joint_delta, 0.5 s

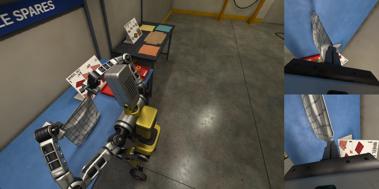R joints 143 16 -97 98 -62 81 -12, 381 17 289, 43 11 -90, 90 2 43, 2. L joints 125 80 -78 109 -62 93 125, 374 301 287, 43 -42 -80, 88 2 47, 2. Torso joints 313. Base. Camera -219 475 1005, 25 -63 -74, -93 -37 0

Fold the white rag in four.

R452489461479454459476502 L483481424469472431454502 B500500500
